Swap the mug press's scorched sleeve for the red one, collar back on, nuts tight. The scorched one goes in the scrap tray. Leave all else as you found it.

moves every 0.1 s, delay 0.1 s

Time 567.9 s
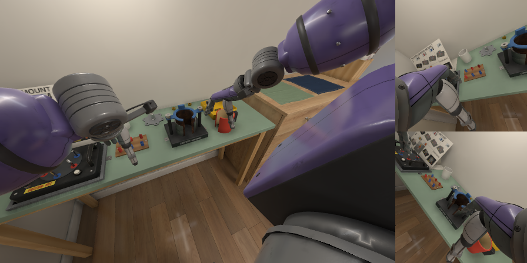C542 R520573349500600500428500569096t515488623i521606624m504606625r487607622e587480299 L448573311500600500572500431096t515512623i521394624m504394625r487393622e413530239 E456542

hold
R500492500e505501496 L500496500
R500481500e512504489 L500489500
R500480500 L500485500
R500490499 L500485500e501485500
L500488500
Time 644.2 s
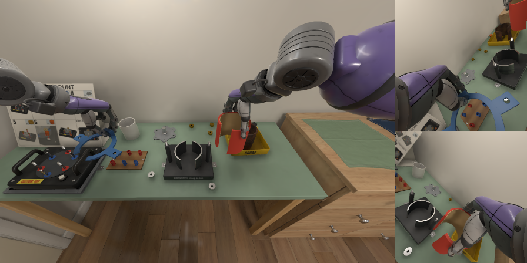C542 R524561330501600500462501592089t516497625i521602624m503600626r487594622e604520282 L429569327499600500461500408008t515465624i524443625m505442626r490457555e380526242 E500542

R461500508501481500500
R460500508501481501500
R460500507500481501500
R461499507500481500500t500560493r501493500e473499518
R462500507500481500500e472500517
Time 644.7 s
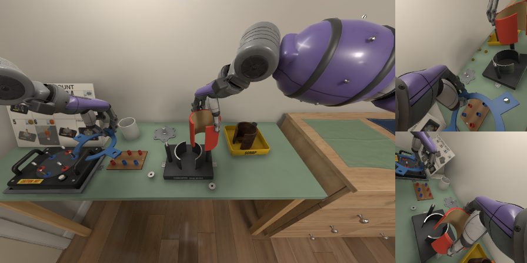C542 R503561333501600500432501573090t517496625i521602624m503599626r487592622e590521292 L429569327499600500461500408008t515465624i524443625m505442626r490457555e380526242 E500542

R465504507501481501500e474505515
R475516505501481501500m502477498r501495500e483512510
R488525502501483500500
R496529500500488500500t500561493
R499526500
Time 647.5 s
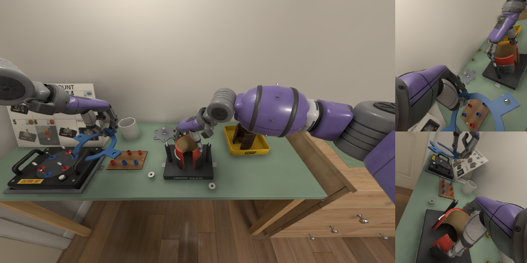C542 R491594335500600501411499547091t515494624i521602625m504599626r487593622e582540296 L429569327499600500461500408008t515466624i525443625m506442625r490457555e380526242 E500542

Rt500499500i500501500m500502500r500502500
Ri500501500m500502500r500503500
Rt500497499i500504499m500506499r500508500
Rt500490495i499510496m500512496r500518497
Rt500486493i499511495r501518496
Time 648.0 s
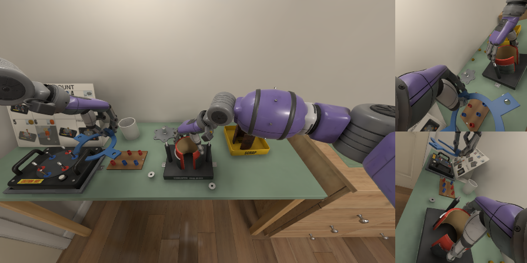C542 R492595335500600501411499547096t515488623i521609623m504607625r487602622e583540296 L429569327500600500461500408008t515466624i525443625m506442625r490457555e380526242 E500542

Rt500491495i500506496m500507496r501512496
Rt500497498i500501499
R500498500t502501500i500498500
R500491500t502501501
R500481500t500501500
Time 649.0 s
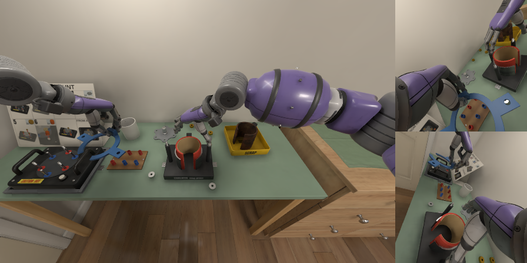C542 R500581331500600501412499548096t515480618i521613619m504614621r488614618e592533292 L435570329500600500465500406008t515466624i525443625m506442625r490457555e381525247 E500542

R547503481499502500500e539499471 L547504514499490500500
R545505481499502500500 L549505514500490500500
R545505480499502500500 L550505514500490500500
R547505479499502500500 L552505515499489500500e534493546
R546504481499502500500 L552504515499489500500e539491544
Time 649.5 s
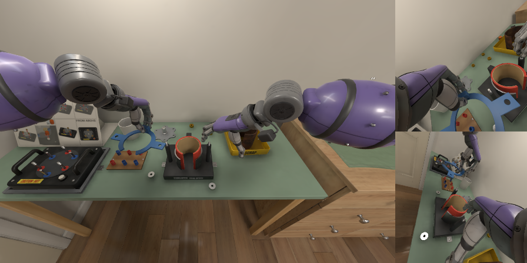C542 R526582321499600500414499552096t515480618i521613619m504614621r488614618e612534274 L461572337500600498483498401008t515466624i525443625m506442625r490457555e394522270 E500542

R543504482499502499500 L550504515500489501500e543493541
R539504483499502499500 L549505514500489501500e545497537
R533503486 L549506514500489500500e549499534
R523502490500501500500 L544508513500491500500e545502527
R512502495 L531515509500494500500e533506518
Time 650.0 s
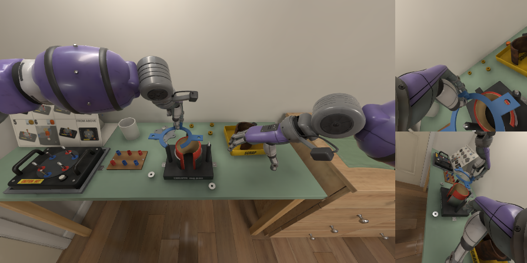C542 R544584314500600500416500554096t515480618i521613619m504614621r488614618e623533256 L486576346499600497502497400008t515466624i525443625m506442625r490457555e418520290 E500542

L517518505500496500500t503483494i497509497e519508510
L505512502
hold
hold
hold
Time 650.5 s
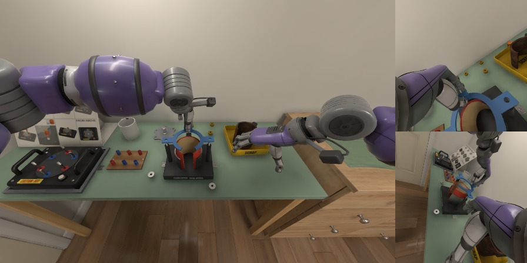C542 R546584313500600500416500554096t515480618i521613619m504614621r488614618e624533255 L491581347499600497506497400008t516466624i524443626m506443625r490457555e423522293 E500542

hold
Rt500501501i501499501r500498500
Rt500503503i502496503m501498502r499478502
Rt500506504i502494504m502495503r501441488
Rt500507504i502493504m502493504r502433462
Rr502452449
Rr502481464
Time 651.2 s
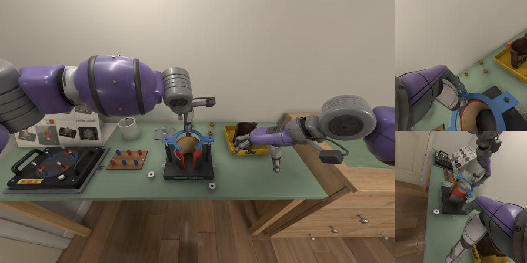C542 R546584314500600500416500554096t515486622i523607624m506608624r489548595e624533255 L491581347500600497506497400008t516466624i524443626m506443625r490457555e423522293 E500542

Rr501496486
Rr501499494
Rr500500495
hold
hold
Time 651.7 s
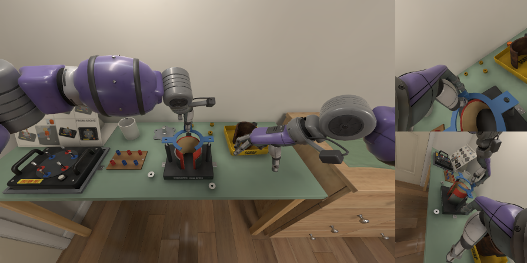C542 R545584314500600500416500554096t515488623i524606624m506606625r490540567e624533255 L491581347500600497506497400008t516466624i524443626m506443625r490457555e423522293 E500542

hold
Lt501483494
hold
hold
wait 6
L500503500500503498500
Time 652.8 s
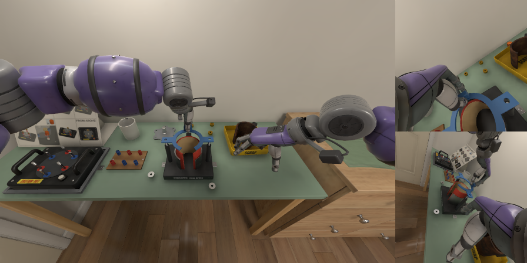C542 R546584314500600500416500554096t515488623i524606624m506606625r490540566e624533255 L491581347500600497506497400008t515466624i523443626m506443625r490457555e423522293 E500542

L500506500500505497500
L499508500500504498500
L500507500
L501507500
L501507500
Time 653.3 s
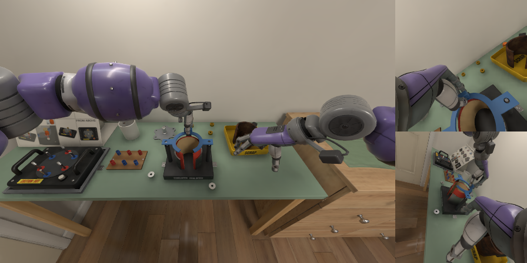C542 R546584314500600500416500554096t515488623i524606624m506606625r490540566e624533255 L491584347502600498501498400008t515466624i523443626m506443625r490457555e421525292 E500542

L500508500
L499507500
L500504500
hold
hold
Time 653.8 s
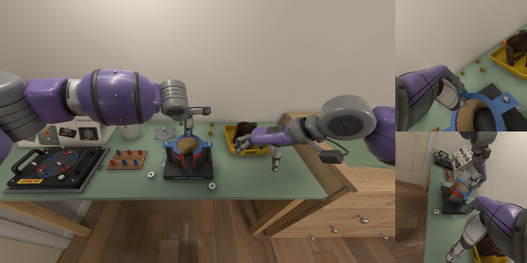C542 R546584314500600500416500554096t515488623i524606624m506606625r490540566e624533255 L491587347502600497501497400008t515466624i523443626m506443625r490457555e421527292 E500542

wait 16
Rt500508502i500497501m500497500 Lt500487496i499507497m500505498
Rt500514501i500492501m500491500 L500499500t500496499i500502499m500502499
Rt500516501i500489501m501487500 L500498500t500501500i500499500m500499500
Rt500512500i500488500m501487500 Lt500501500i500499500
Rt500511500i500490500m500488500 Lt500501500i500498500m500498500
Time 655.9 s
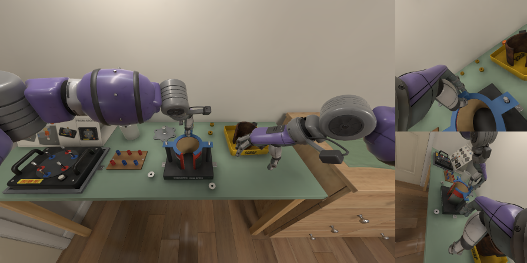C542 R546584314500600500416500554075t515504624i524594626m507594625r490540566e624533255 L491587347502600497501497400011t515468624i524441626m506441625r490457555e421526292 E500542

Rt500513500i500489500m500488500 L500499500t500502500i500498500m500497500
Rt500513500i500489500m500488500 L500491500t500506500i500493500m500493500r500501502
Rt500511500i500489500m500488500 L498482499t500511500i500488500m500488500r500501505
Rt500502500i500489500m500489500 L490477493t500509500i500489500r500501506e488486493
Rt500502500i500495500m500495500 L480477486m500493500r500501505e478483487
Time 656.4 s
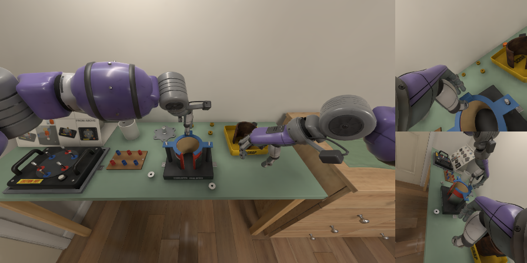C542 R545584314500600500416500554042t515519624i524577626m506576625r490540566e624533255 L489580346502600498501498400032t515477624i524430626m506430625r490458560e419523291 E500542

Rt500502500i500495500m500496500 L468485478501501501500r500501505
Rt500510499i500495499m500496499r500501499 L461495473r500501504
Rt500501500i500498500m500499500r500501500 L458500471500501500500r500501503
R498501499t500506499i500496499m500496499 L458500471500501500500r500500502
R489506498500496500500t500497500i500501500m500501500 L457501470r500500501
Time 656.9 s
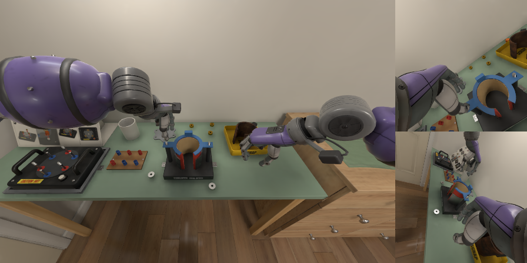C542 R545584313500600500416500554033t515523624i524571625m506571625r490541566e624533255 L470577332502600499499499400036t515479624i524428626m506428625r490460565e399522276 E500542

R478513497500491500500 L458504471500502501500e463504458
R468519497500487500500m500502501 L464517476e472507463
R462523496500485500500 L472531481
R459525496500483500500 L484543489499501501500
R459527495500483500500 L494550496500502501500
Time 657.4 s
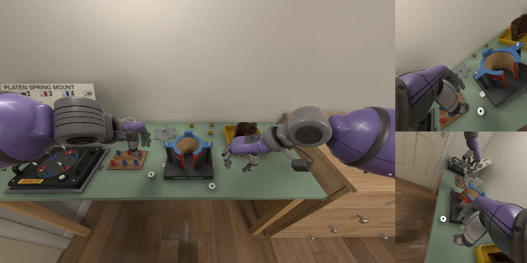C542 R528595311500600500406500533035t515522624i524572625m506572625r490541566e616538269 L453589320501600499497499400036t515479624i524428626m506428625r490460566e386528259 E500542

R463530496500485500500r500499500e477513530 L499551500
R469534496500488500500 L501549500500501500500
R481533498500493500500 L501539499
R490531498500496500500 L500531499501501500500e505512505
R497517499 L500516500
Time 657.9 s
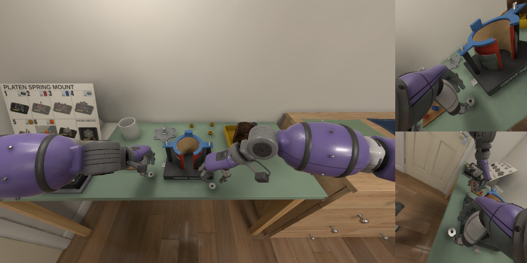C542 R515612309501600499401501515036t515521624i524572625m506572625r490540566e605547279 L453612319500600500494500400036t515479624i524428626m506428625r490460566e388538261 E500542

L500505500
R501500500
hold
hold
hold
R500509500501500501500 L500509500
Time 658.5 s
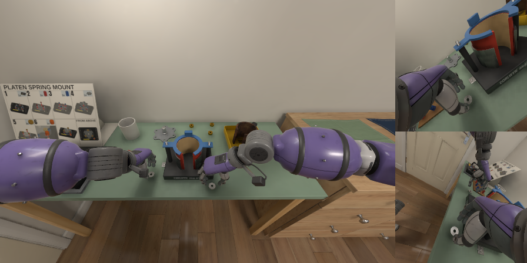C542 R515613309500600499401500514036t515521624i524572625m506572625r490540566e605547279 L453613319500600500494500400036t515479624i524428626m506428625r490460566e388538262 E500542

R501518500t500502500i500498500m500497500 L500518500t500497500i500504500m500503500
R501520500t500504500i500496500m500495500 L500520500t500495500i500506500m500505500
R500516500i500496500m500495500 L500516499i500506500
R500509500t500503500i500496500m500495500 L500509499t500496500i500506500m500505500
Rt500503500i500496500m500495500 Lt500496500m500505500
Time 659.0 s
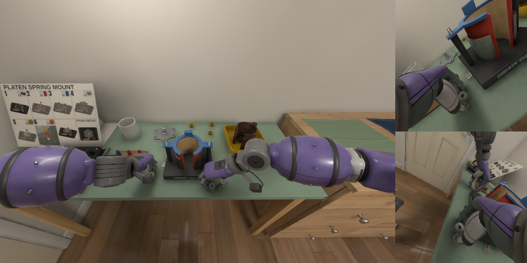C542 R515621309499600500401499514027t515525624i524568625m506567625r490540566e604551279 L453621319500600500494500400025t515474624i524434626m506433625r490460566e390542263 E500542

Rt500503500i500496500 Lt500496500
Rt500503500i500497500m500498500 Lt500495499i499504499m500503499
Rt500503500 Lt501485496i499509497m500506497r500500497
Rt501511497i499495498m500494497r500500499 Lt501486496
R500498500t502523492i498489496m499488494r500500497 L500498500t501485496i499509498m500507498r500500497
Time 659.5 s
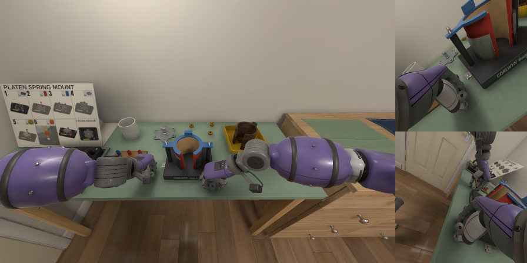C542 R515621309499600500401499514020t516529624i524564625m506563625r490540566e604551279 L453621319500600500494500400018t515470624i524438625m506437625r490460564e390542263 E500542

R500490500t503527489i498486495m499486493 L500490500t502487496m500506498r500500497
R500478500t502524491i498487496m499488495r500500497 L500480500t502488497i498508498
R500464501500501500500r500500497 L500467501500499500500t502490497i499506498m500504498r500500497e496481498
R500455500500502500500t501522492m500489496 L500457500t501493498i499505498m500503499r500499497e495478496
R500449500500503500500t501519493i499488496m500490496r500500497e506475501 L500452500499498500500t501495499i499504499m500502500e496479493
